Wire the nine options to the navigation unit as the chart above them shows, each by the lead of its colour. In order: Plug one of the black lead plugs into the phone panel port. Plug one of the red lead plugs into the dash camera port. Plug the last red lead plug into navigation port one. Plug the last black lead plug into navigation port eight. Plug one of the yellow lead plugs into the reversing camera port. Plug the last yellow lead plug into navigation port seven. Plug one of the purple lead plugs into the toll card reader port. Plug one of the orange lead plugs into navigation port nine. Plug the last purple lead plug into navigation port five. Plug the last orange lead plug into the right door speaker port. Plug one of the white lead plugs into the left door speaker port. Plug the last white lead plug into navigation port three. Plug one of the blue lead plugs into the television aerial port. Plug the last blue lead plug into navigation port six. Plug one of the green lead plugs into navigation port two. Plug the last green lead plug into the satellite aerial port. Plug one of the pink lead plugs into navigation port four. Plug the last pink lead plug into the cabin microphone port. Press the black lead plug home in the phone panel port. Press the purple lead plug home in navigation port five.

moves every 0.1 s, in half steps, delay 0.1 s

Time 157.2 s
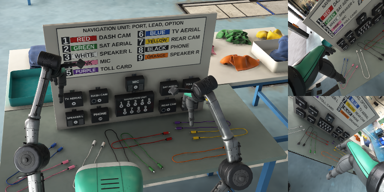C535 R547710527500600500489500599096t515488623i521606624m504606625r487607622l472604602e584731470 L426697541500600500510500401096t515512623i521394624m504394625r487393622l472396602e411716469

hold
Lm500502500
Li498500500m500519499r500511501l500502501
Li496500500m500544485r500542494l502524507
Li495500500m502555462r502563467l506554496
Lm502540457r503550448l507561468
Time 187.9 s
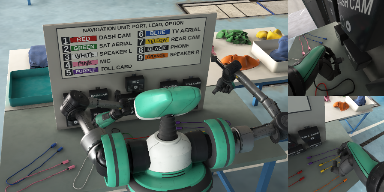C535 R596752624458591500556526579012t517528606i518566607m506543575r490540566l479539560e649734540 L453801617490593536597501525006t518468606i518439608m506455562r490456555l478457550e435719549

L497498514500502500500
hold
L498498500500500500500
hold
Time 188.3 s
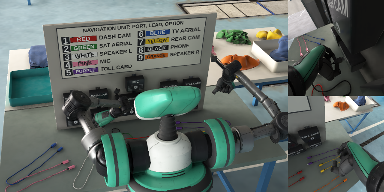C535 R596752624458591500556526579012t517528606i518566607m506543575r490540566l479539560e649734540 L453801620490593536597501524006t518468606i518439608m506455563r490456555l478457550e436720550

hold
L500500500
L500500500500502500500
L500500502500504502500
L500498502500504502500
L500498500500504502500
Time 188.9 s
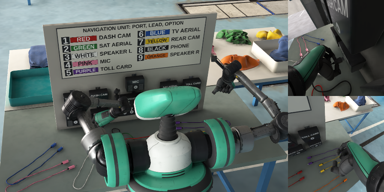C535 R596752624458591500556526579012t517528606i518566607m506543575r490540566l479539560e649734540 L452802620490593536597501523006t518468606i518439608m506455563r490456555l478457550e436720550

L500498500
L498500501498504500500
L499500504
L498498508500502500500
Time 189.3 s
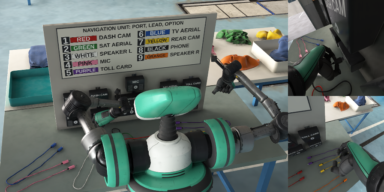C535 R596752624458591500556526579012t517528606i518566607m506543575r490540566l479539560e649734540 L452801621490593535598502521006t518468606i518439608m506455563r490456555l478457550e436719550

L497498512
L497498512
L499498512t501489495i502512493r500501500l500501501
L498498514t502487494i503514492
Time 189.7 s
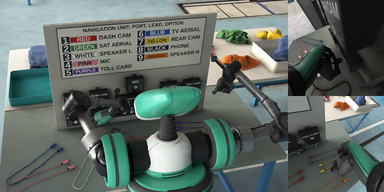C535 R596752623458591500556526579012t517528606i518566607m506543575r490540566l479539560e649734540 L452801622491593535598502520006t517468606i518439608m506455563r490456555l478457550e436720550

L498498514t503485492i504516490
L501498513t504483491i504517489
L503498513t504481489i504519487l501500500
Lt504480489i505520487
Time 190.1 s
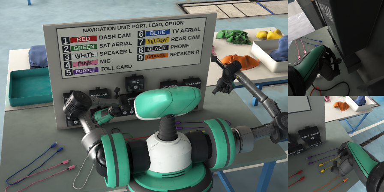C535 R596752623458591500556526579012t517528606i518566607m506543575r490540566l479539560e649734540 L452801623491593535598502520006t516468606i518439608m506455563r490457556l478458551e437720550

L501498513
L501498513
L501498513
L501498513
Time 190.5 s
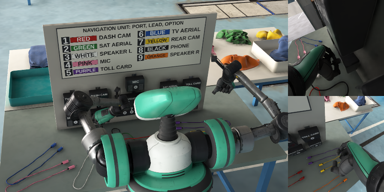C535 R596751623458591500556526579012t517528606i518566607m506543575r490540566l479539560e649734540 L452801624491593535598502520006t517468606i518439608m506455563r490457556l478458551e438720551

L501498513
L501498513
L501498513
hold
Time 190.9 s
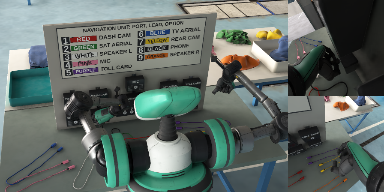C535 R596751623458591500556526579012t517528606i518566607m506543575r490540566l479539560e649734540 L452801625491593535598502520006t517468606i518439608m506455563r490457556l478458551e438721551

hold
hold
L501498502
L501500496t503485492i503516491
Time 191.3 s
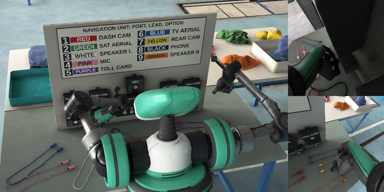C535 R596751623458591500556526579012t517528606i518566607m506543575r490540566l479539560e649734540 L452801625491593535598502520006t517468606i518439608m506455563r490457556l478458551e438721551

L501500496t501495498i501506498
Lt499501500i499500500
Lt499502500i498499500
Lt499503500i499498499
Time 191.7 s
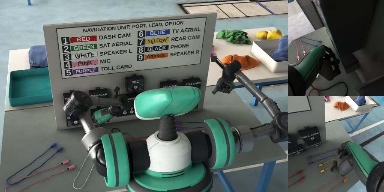C535 R596752624458591500556526579012t517528606i518566607m506543575r490540566l479539560e649734540 L452801625491593535598502520007t517469607i518439609m506455563r490457556l478458551e437720551

Lt500503501i500497500
Lt500503500i499496500
Li499497500
Lm500501503r500501502l500501502
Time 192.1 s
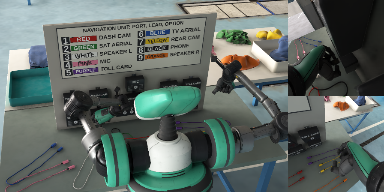C535 R596752624458591500556526579012t517528606i518566607m506543575r490540566l479539560e649734540 L452801625491593535598502520012t517472607i518434609m506455563r490457556l478458551e437720551

Lm500502507r500501504l500501503
L499498496m500502507r501503505l501503504
L504498484504500501500m500501507r500501506l501501505
L507496471510500502500m500500505r500500504
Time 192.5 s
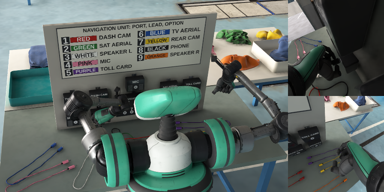C535 R596752624458591500556526579012t517528606i518566607m506543575r490540566l479539560e649734540 L452801624491593536598502520012t517472607i517433608m506457570r490460560l478461555e437720551

L509496465512500503500r500500504l500500503
L508496469510500502500r500500502
L505498481506500501500m500500501r500500502l500500502
Lr500500501
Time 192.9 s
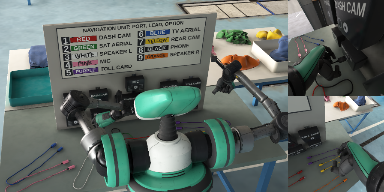C535 R596752623458591500556526579012t517528606i518566607m506543575r490540566l479539560e649734540 L454800618489590542598503520012t517473607i517433608m506457573r490460565l478461558e435718548

hold
hold
L498502510504496499500
L495506519511494499500
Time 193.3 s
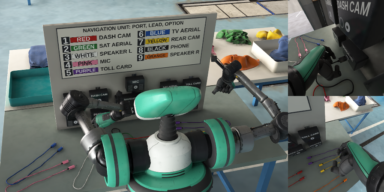C535 R596752624458591500556526579012t517528606i518566607m506543575r490540566l479539560e649734540 L454800618489590543598503520012t517473607i517433608m506457574r490460566l478461560e434718548

L494508525515492500500
L494506523515492500500
L497502514
hold
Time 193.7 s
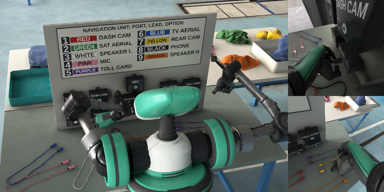C535 R596752624458591500556526579012t517528606i518566607m506543575r490540566l479539560e649734540 L452802623487585550597500526012t517473607i517433608m506457574r490460566l478461560e436720550

hold
Lt501497500i501504500
Lt501495500i501506500
hold
Li500506499
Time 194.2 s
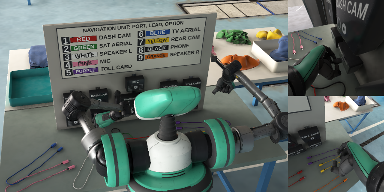C535 R596752624458591500556526579012t517528606i518566607m506543575r490540566l479539560e649734540 L452802623487585551597500526007t518469607i518437609m506457574r490460566l478461560e436720550

Lt500503500i500502499
Lt500495496i501508495m500500499r500500499l501500499
Lt501486492i503514491m500500497r500500497l501500497
Lt502480490i504519488
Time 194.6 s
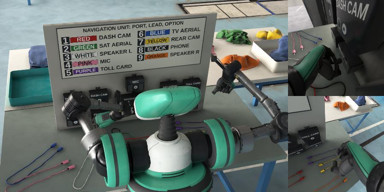C535 R596752624458591500556526579012t517528606i518566607m506543575r490540566l479539560e649734540 L452802623487585551597500526006t518469606i518440607m506457573r490460565l479461559e436720550

Lt502480490i504520488m500500497r500500497l501500497
Lm500500497r500500497l501500498
L500500502t502480489m500500497l500500498
Lm500500497r500500497l500500498
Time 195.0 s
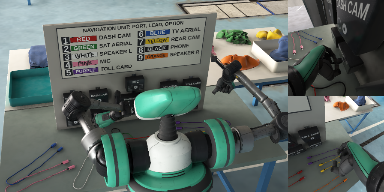C535 R596752623458591500556526579012t517528606i518566607m506543575r490540566l479539560e649734540 L452801623487585551597500526005t518468606i519440608m506457569r490460561l479461555e436720550

hold
Li504520486m500500497r500499497l500499498
L501498504
L502498509
L501496511m500499498r499499498l500499498
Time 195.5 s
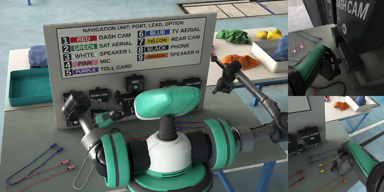C535 R596752623458591500556526579012t517528606i518566607m506543575r490540566l479539560e649734540 L452802623487585551597500526005t518468606i518440608m506457565r490459558l479460553e436721550

L503494513502500500500
hold
L502496515m500499499r500498499
L500498515
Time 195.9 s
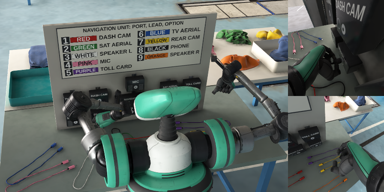C535 R595751623458591500556526579012t517528606i518566607m506543575r490540566l479539560e649734540 L452801623486585551597500526005t517468607i518439608m506456564r490458556l478459551e436721550

L500496516
hold
L502498515
L502500515
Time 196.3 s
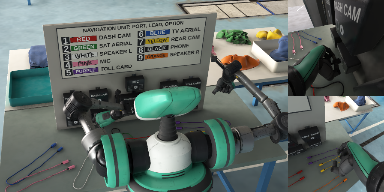C535 R596751623458591500556526579012t517528606i518566607m506543575r490540566l479539560e649734540 L452801624486585551596500526006t517468607i518439608m506455563r490457555l478459551e437721551

L502498515
L502498515
L502498515
L502498515
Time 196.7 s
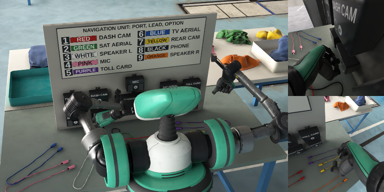C535 R595751623458591500556526579012t517528606i518566607m506543575r490540566l479539560e649734540 L452801625486585551596500526006t517468606i518439609m506455563r490457555l478459551e437721551

L502498515
L502498515
L502498515
hold
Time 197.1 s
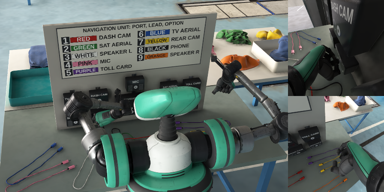C535 R595751623458591500556526579012t517528606i518566607m506543575r490540566l479539560e649734540 L452801626486585551596500526006t517468606i518439609m506455563r490457555l478459551e437721551

hold
hold
L503498513
hold
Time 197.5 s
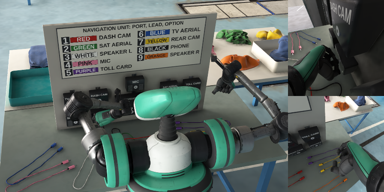C535 R595751623458591500556526579012t517528606i518566607m506543575r490540566l479539560e649734540 L452801626486585551596500526006t517468606i518439609m506455563r490457555l478459551e437721551

L502498515
L502498517
L502498517
L504498517
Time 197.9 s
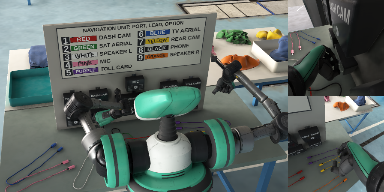C535 R595751623458591500556526579012t517528606i518566607m506543575r490540566l479539560e649734540 L452801627486585551596500526006t516467606i518439609m506455563r490457555l478459551e438722551

hold
hold
hold
hold
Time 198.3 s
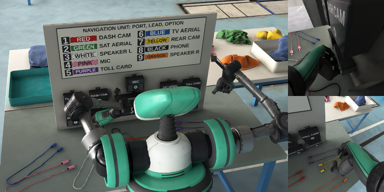C535 R595751623458591500556526579012t517528606i518566607m506543575r490540566l479539560e649734540 L451801628486585551596500526005t517467606i518438609m506455563r490457555l478459551e438722551

L503500503
L501500496t503486493i504517490
L501500494t501495498i501506498
Lt499500500i500499500
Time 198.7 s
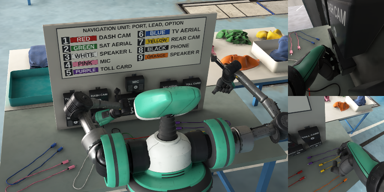C535 R596752624458591500556526579012t517528606i518566607m506543575r490540566l479539560e649734540 L451801628486585551597500526005t517467606i518439609m506455563r490457555l478459551e437722551

Lt499501500i500498500
Lt499503501i500498500
Lt500503501i500498500
Lt500504500i500497500
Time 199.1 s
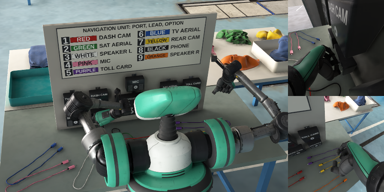C535 R596752624458591500556526579012t517528606i518566607m506543575r490540566l479539560e649734540 L452801627487585551597500526008t517469607i518436609m506455563r490457555l478459551e437721551

L500500500t500502499
Li499498499m500501504r500502504l500500502
Lm500501506l500501503
L501498496i500500499m500500506r500502507l501502506
